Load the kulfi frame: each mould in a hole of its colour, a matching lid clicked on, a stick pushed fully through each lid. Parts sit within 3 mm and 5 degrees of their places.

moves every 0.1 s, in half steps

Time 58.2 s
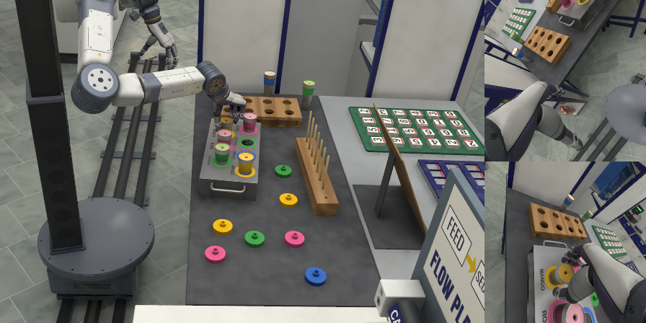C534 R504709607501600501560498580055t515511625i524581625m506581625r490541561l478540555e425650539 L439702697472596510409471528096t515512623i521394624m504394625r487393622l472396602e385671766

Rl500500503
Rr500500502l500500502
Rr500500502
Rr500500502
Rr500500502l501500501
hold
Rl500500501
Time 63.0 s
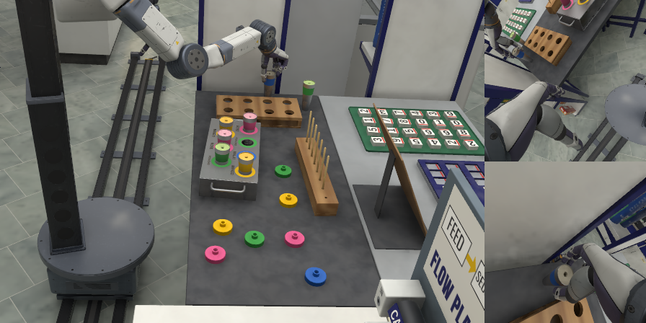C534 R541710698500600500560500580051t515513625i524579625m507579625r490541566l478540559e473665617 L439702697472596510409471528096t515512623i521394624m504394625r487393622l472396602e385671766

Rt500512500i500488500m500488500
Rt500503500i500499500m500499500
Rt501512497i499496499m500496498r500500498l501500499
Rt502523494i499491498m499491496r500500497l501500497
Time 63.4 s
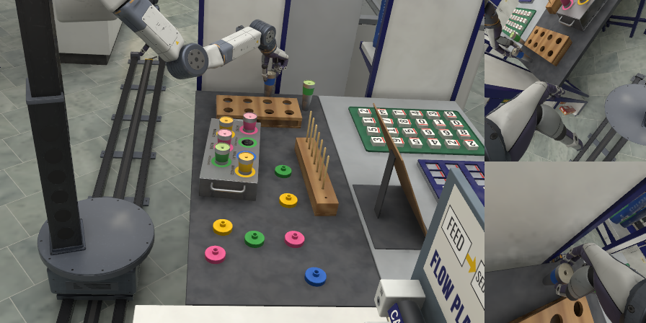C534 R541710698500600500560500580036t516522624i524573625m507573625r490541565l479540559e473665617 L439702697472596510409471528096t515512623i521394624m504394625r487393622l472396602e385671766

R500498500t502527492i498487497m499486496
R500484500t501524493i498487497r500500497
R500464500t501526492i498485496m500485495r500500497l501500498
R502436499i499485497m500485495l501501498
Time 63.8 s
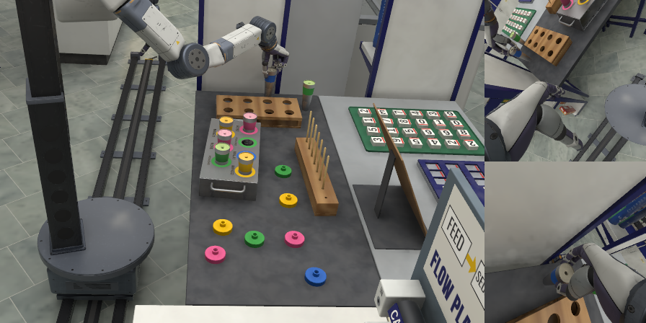C534 R541706698500600500560500580033t515523624i523571625m506572625r490541561l479540556e473665617 L439702697472596510409471528096t515512623i521394624m504394625r487393622l472396602e385671766

R500418494i499486497r500500497l500501498
R497414476l500500498e522482468
R492426452r500501497l500500498e517488447
R487446422
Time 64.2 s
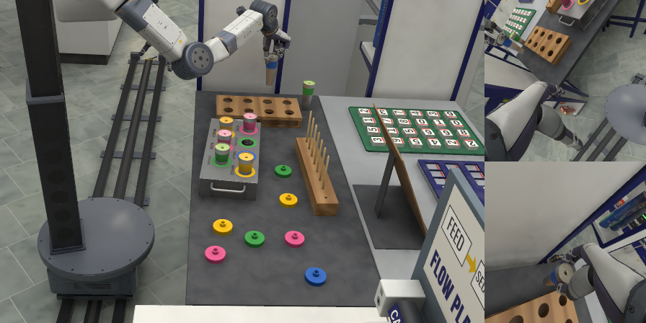C534 R540690692500600500560500580033t515523624i524571625m506572625r490541558l479540553e477662611 L439703697472596510409471528096t515512623i521394624m504394625r487393622l472396602e385671766

R482462401t502525493i498488497m500487496r499501498l500501498
R481472389t502524493r499501498
R481474389t502523493i498489497m500488496
R481474389t502523494r500501499l500501499
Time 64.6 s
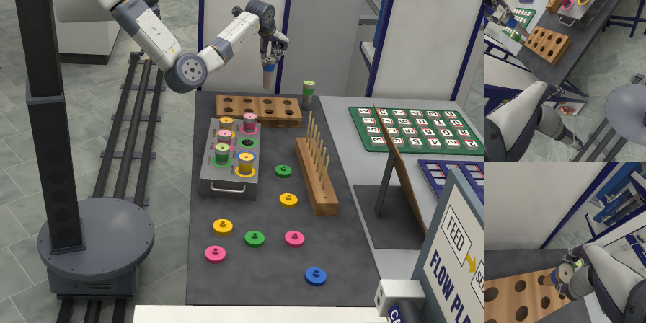C534 R536684670500600500560500580034t515523624i524571625m506572625r490542556l478541551e474663593 L439702697472596510409471528096t515512623i521394624m504394625r487393622l472396602e385671766

R481474389t502522494m500488497r500501499
R480474387
R480474387
R480474387
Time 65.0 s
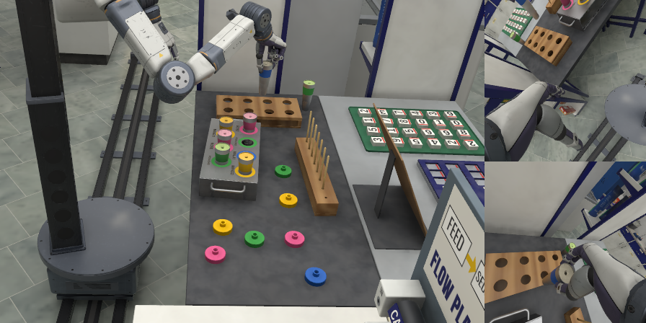C534 R532679648500600500560500580034t515523624i524571625m506572625r490543556l478542551e467661574 L439702697472596510409471528096t515512623i521394624m504394625r487393622l472396602e385671766

R480474387
R481474389i499490498m500489496
R481474389t501521494
R481472389
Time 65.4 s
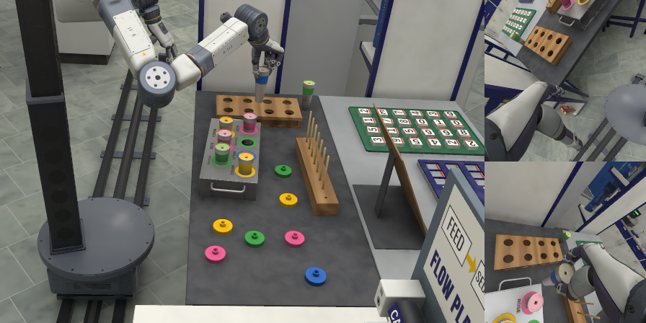C534 R528674625500600500560500580034t515523624i524571625m507572625r490543556l478542551e459654556 L439702697472596510409471528096t515512623i521394624m504394625r487393622l472396602e385671766

R481472389
R480474387e441454430
R480474387t502523494i498489497m499488496e437458438
R481474389e438464448
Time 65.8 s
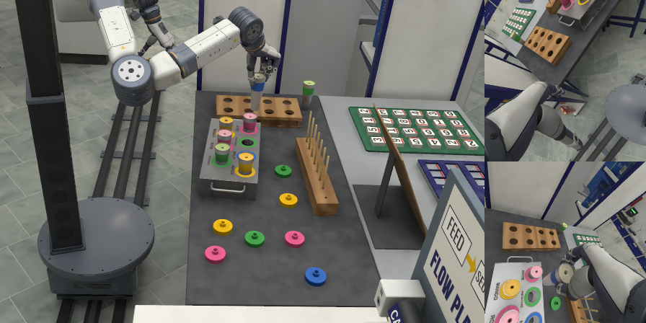C534 R524669603500600501560499580034t515523624i524571625m506572625r490543556l478542551e447645542 L439702697472596510409471528096t515512623i521394624m504394625r487393622l472396602e385671766

R481476389e442476461
R482490393t502524493i499488497
R483512403t502525493m500487496
R488544426
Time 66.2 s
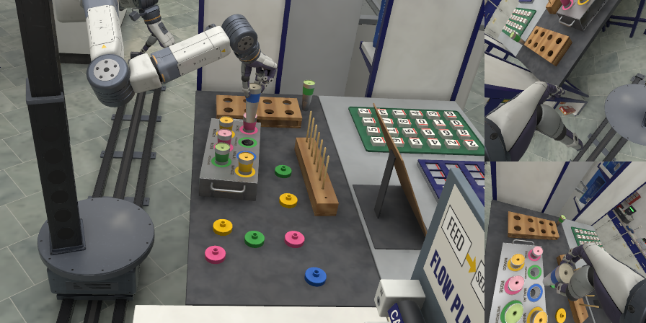C534 R520668583500600501560499580033t515523624i524571625m506572625r490543556l478542551e436643536 L439702697472596510409471528096t515512623i521394624m504394625r487393622l472396602e385671766

R492570454
R498588480
R500590494
R500574500
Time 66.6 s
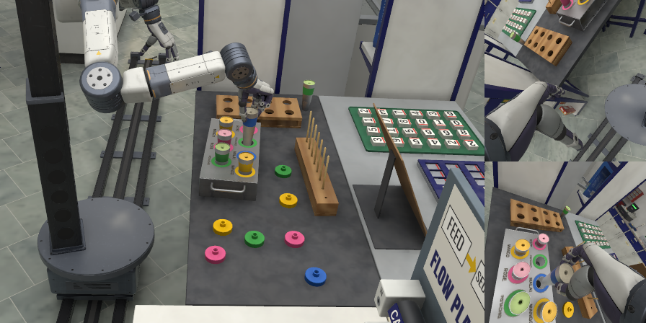C534 R520685578499600500560500580033t515523624i524571625m506572625r490543556l478542551e430649539 L439702697472596510409471528096t515512623i521394624m504394625r487393622l472396602e385671766

R498550501
R500524500
Rt502524493m500488496
R501500502
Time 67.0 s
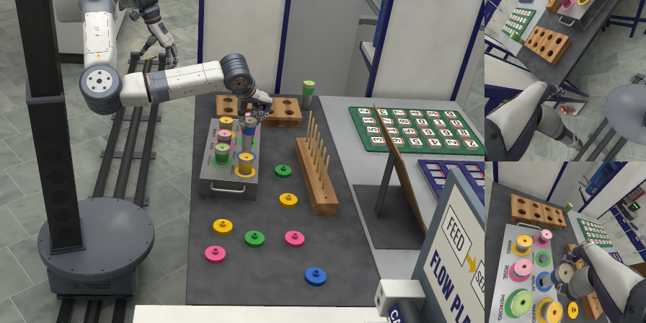C534 R520690578500600500560500580033t515523624i524571625m506572625r490543556l478542551e429652540 L439702697472596510409471528096t515512623i521394624m504394625r487393622l472396602e385671766

hold
hold
R500498500
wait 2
R499512498501500498500
R499528498503500495500
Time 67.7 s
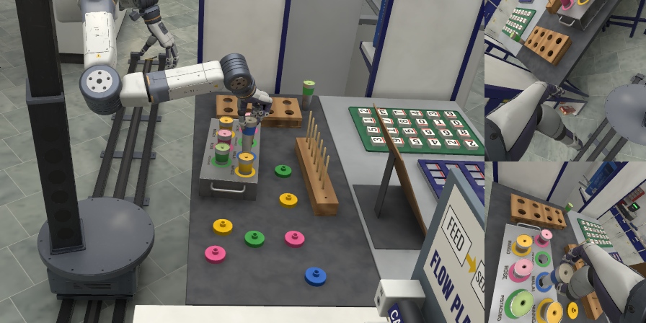C534 R520691579500600500560500580033t515523624i524571625m506572625r490543556l478542551e429652540 L439702697472596510409471528096t515512623i521394624m504394625r487393622l472396602e385671766

R499552498
R499566498501500498500
R500568500
R500556500
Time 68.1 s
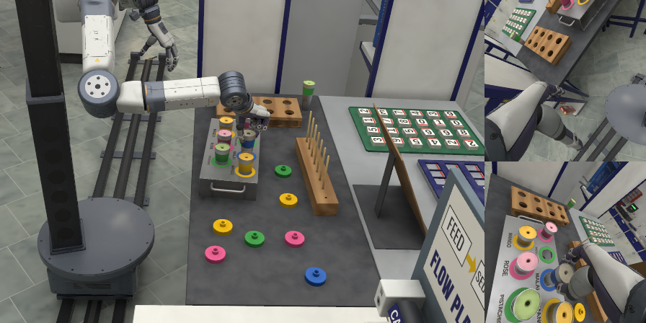C534 R520702578502600502560497580033t515523624i524571625m506572625r490543556l478542551e426657544 L439702697472596510409471528096t515512623i521394624m504394625r487393622l472396602e385671766

R500540500
R500526500t501518496i499491498m500491497
R498514501t500506499i499497499m500497499
Rt500499500i500501500m500501500
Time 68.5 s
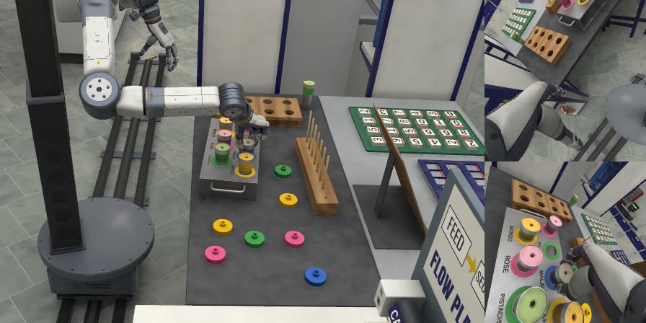C534 R520709578502600502560497580034t515522624i524571625m506572625r490543556l478542551e426659545 L439702697472596510409471528096t515512623i521394624m504394625r487393622l472396602e385671766

Rt500497500i500503500m500503500
R500500500t500495500i500505500m500505500
Rt500490500i500511500m500510500r500498504l500498504
Rt500492500i500508500m500507500r500499504l500499503
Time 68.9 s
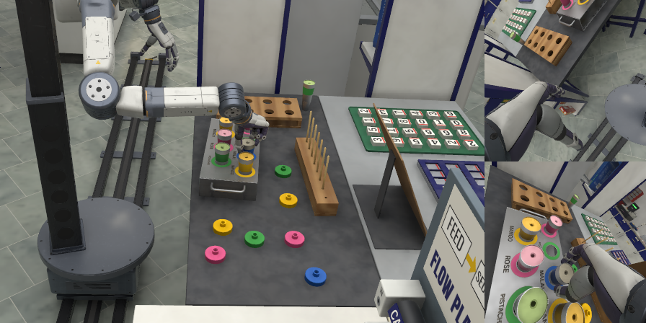C534 R520709578502600502560497580050t515515624i524579625m506580625r490542558l478541552e426659545 L439702697472596510409471528096t515512623i521394624m504394625r487393622l472396602e385671766

Rt500495500r500498507l501498506
Rt500499500l500500503
Rr500500504l500500503
Rr500500502l500500502
Rr500500502
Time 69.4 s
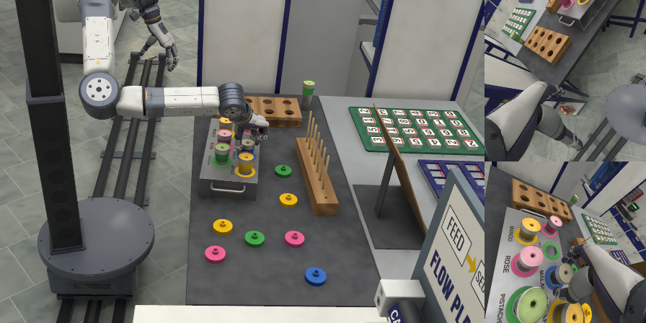C534 R520709578502600502560497580055t515512624i524582625m506582625r490541564l478540558e426659545 L439702697472596510409471528096t515512623i521394624m504394625r487393622l472396602e385671766

Rr500500502
Rr500500502l501500501
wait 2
R500484500l500499501
R500466500
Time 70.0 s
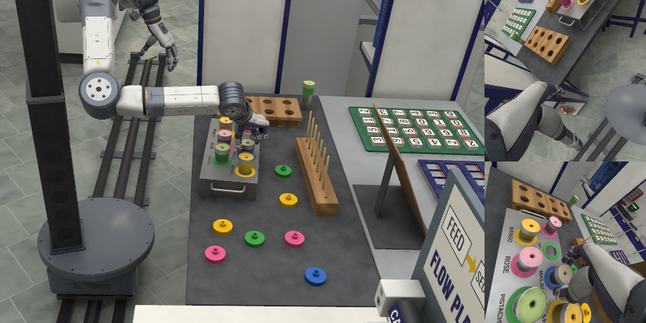C534 R520707578503600502560497580055t515512624i524582625m506582625r490541566l479539559e426658545 L439702697472596510409471528096t515512623i521394624m504394625r487393622l472396602e385671766

R504440505
R507426515t500499500i500501500m500501500
R524438543500504500500
R539466572501508502500
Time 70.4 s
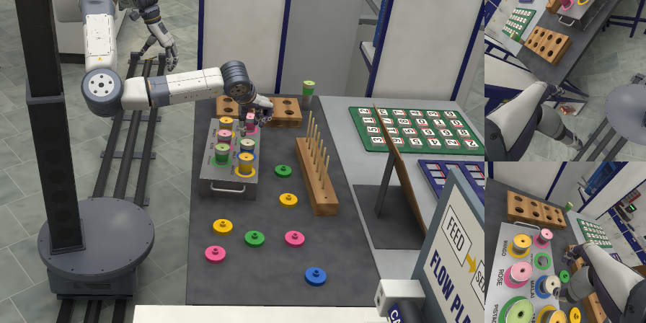C534 R522695584502600501562497579056t515511624i524582625m506582625r490541566l478539560e429655543 L438702697472596510409471528096t515512623i521394624m504394625r487393622l472396602e385671766

R549490594501510502500
R554500601500510500500
R555506605500510500500
R555506605500510500500
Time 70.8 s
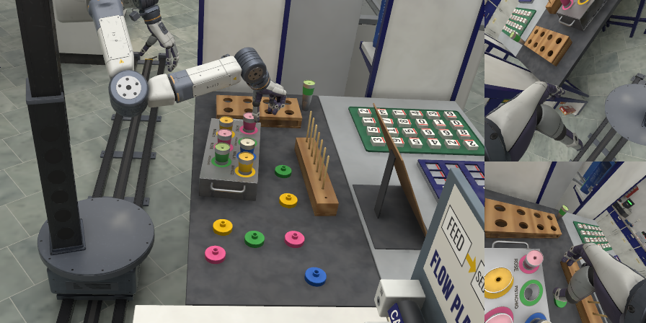C534 R533695603501600501567498574056t515511624i524582625m506582625r490541566l478539560e442658550 L439702697472596510409471528096t515512623i521394624m504394625r487393622l472396602e385671766

R555504605500510500500
R555504605500510500500e563532583
R555506605500510500500
R555506605500510500500
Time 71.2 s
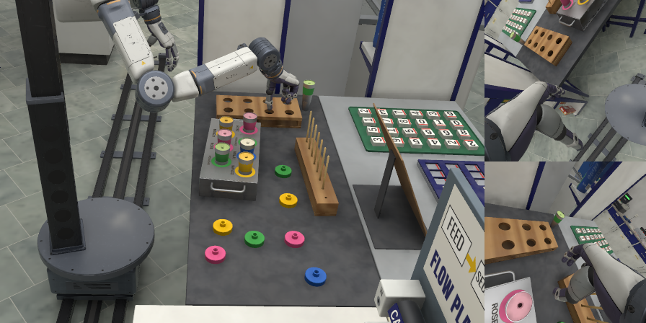C534 R544696624501600501572499570056t515511624i524582625m506582625r490541566l478539560e456664566 L439702697472596510409471528096t515512623i521394624m504394625r487393622l472396602e385671766

R554504603499510498500
R554504603499510498500
R552506603500510500500
R555506605500510500500
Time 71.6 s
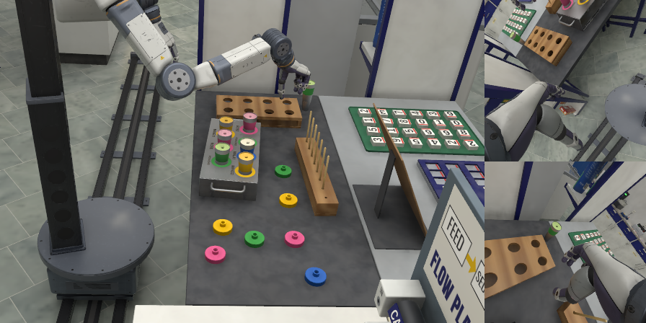C534 R555697645500600501576499564056t515511624i524582625m506583625r490541566l478539560e467665584 L439702697472596510409471528096t515512623i521394624m504394625r487393622l472396602e385671766

R554506603500510500500
R554504603500510500500
R552504601499510498500
R552504601499510498500
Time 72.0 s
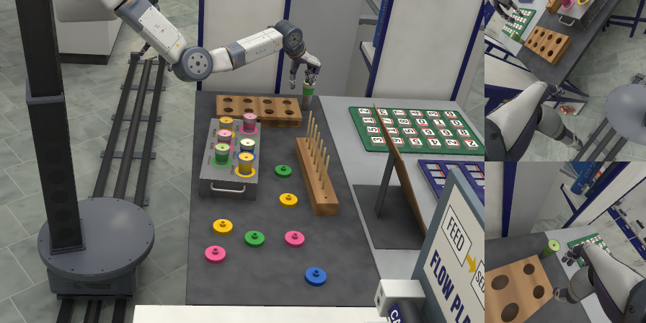C534 R566698665500600500581500559056t515511624i524582625m506583625r490541566l478539560e477661604 L439702697472596510409471528096t515512623i521394624m504394625r487393622l472396602e385671766

R554506601500510500500
R550506596500508500500
R539504574500506500500
R525504549499504498500
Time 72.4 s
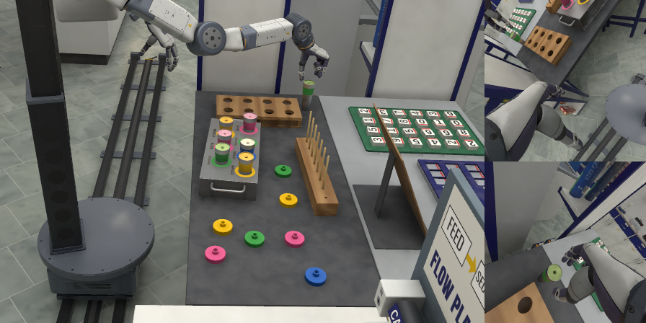C534 R575699682499600500583501555056t515511624i524582625m506583625r490541566l478539560e485649624 L439703697472596510409471528096t515512623i521394624m504394625r487393622l472396602e385671766

R513502521
hold
R501500498502502499500
hold
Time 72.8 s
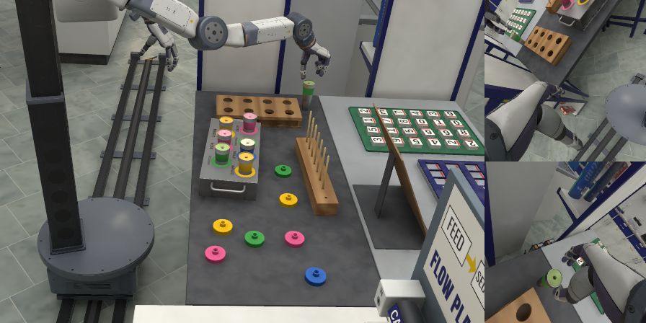C534 R576699683500600500584500554056t515511624i524582625m506583625r490541566l478539560e486646627 L439702697472596510409471528096t515512623i521394624m504394625r487393622l472396602e385671766

hold
hold
hold
hold
R500512500
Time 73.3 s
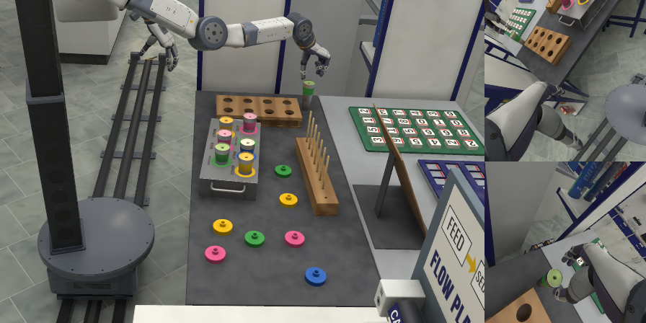C534 R576699683500600500584500554056t515511624i524582625m506583625r490541566l478539560e486647627 L439702697472596510409471528096t515512623i521394624m504394625r487393622l472396602e385671766

R498524501
R499538502
R499544502
R499542502
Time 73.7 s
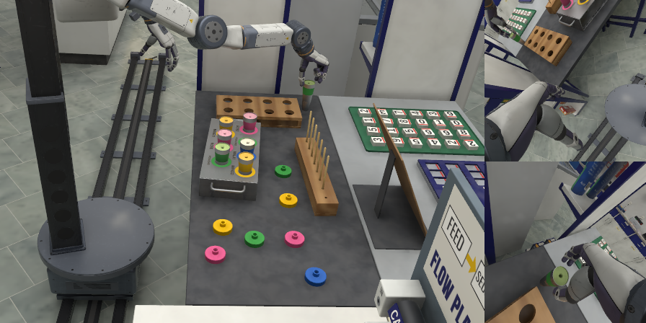C534 R576707684500600500584500554056t515511624i524582625m506583625r490541566l478539560e485646629 L439702697472596510409471528096t515512623i521394624m504394625r487393622l472396602e385671766

R499532502
R500518500
hold
R500502500
Rt500506500i500494500m500494500
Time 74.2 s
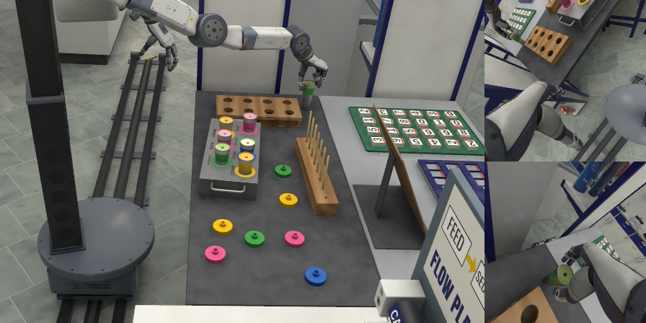C534 R576710684500600500584500554056t515511624i524582625m506583625r490541566l478539560e485646631 L439702697472596510409471528096t515512623i521394624m504394625r487393622l472396602e385671766

Rt500512500i500488500m500488500
Rt500512500i500488500m500488500
Rt500503499i499499500m500499499
Rt501511497i499496499m500496498r500500498l501500498
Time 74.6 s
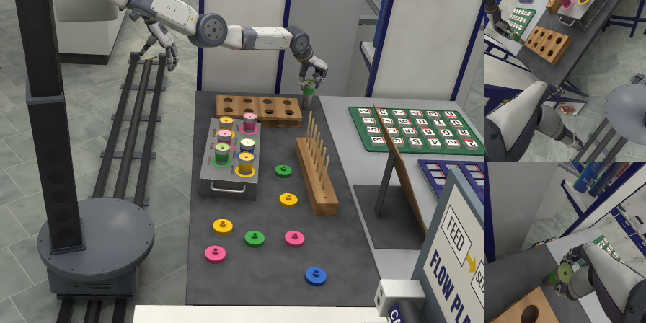C534 R575710684500600500584500554037t515520625i524573625m506572625r490541566l478539560e485646631 L439702697472596510409471528096t515512623i521394624m504394625r487393622l472396602e385671766

Rt502522495i498491498m500492497r500500497
R500496500t503527492i499486497m500487496l501500497
R500482500t502525493i499486497r500500497l501500497
R500462500t502525492i499484496m500487496r500500497
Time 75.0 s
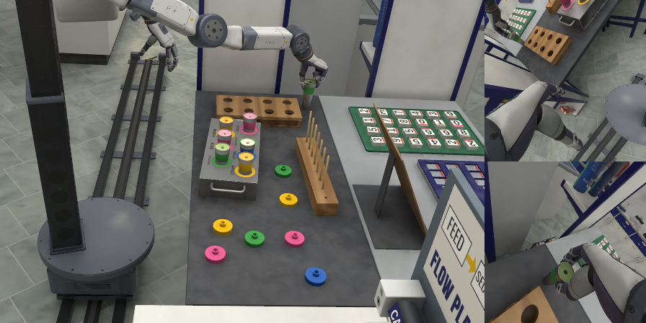C534 R575709684500600500584500554033t515524624i524573625m506572624r490540563l479539557e485646630 L439703697472596510409471528096t515512623i521394624m504394625r487393622l472396602e385671766

R500436500500498500500i498484497l501500498
R498416494r500500497l500500498
R486414473500496500500i498485497l500500498
R468426449500494500500
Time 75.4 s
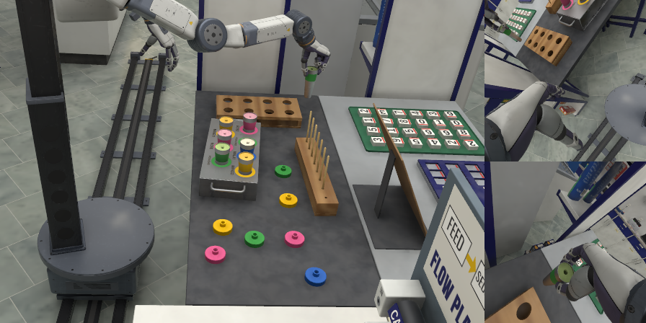C534 R575694683501600500583499555033t515523624i524572625m507572624r490540560l479539554e485648625 L439702697472596510409471528096t515512623i521394624m504394625r487393622l472396602e385671766

R451450423499492502500r500501497l500501498
R442464407501490502500
R437474398501488502500
R437476398501488502500
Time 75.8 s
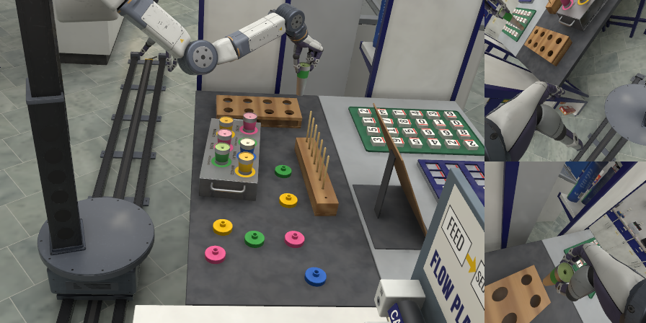C534 R564686666500600500580500560033t515523624i524572625m507572624r490541557l479540552e479659606 L439702697472596510409471528096t515512623i521394624m504394625r487393622l472396602e385671766

R437476398500488500500t503526492r499501499l500501499
R437478398501488502500
R437478398499488502500
R437476398499488502500r500502499l500501500
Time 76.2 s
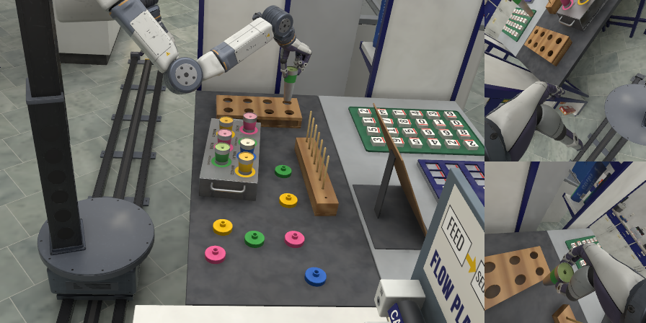C534 R551681646500600500575500566033t515523624i524572625m507571624r490542557l478541551e471663586 L439702697472596510409471528096t515512623i521394624m504394625r487393622l472396602e385671766

R437476398501488502500
R437476398501488502500
R437476398501488502500
R439476397500488500500
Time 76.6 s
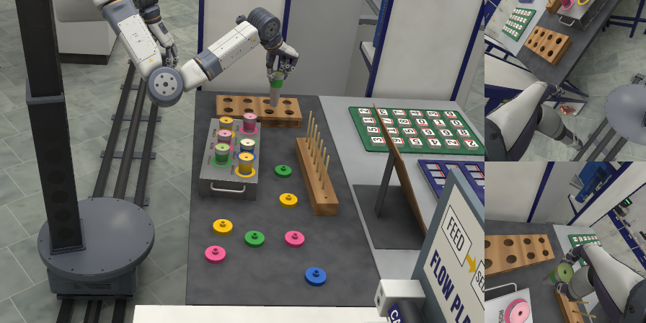C534 R539677626500600500569500572033t515523624i524572625m507571624r490543556l478542551e461662568 L439702697472596510409471528096t515512623i521394624m504394625r487393622l472396602e385671766

R439476395500488500500t503525493m499488497
R439480395501488502500
R442498405501488502500
R449522415501488502500
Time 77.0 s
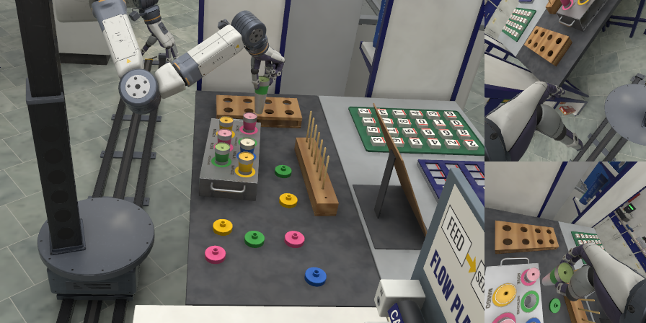C534 R527673606500600500563500578033t515523624i524572625m506571625r490543556l478542551e447658552 L439702697472596510409471528096t515512623i521394624m504394625r487393622l472396602e385671766

R463554440t502523494i498487497m500490497
R481574466t502522494i498488497
R492574488t502521494m500491497
R499554496498500501500i499489497
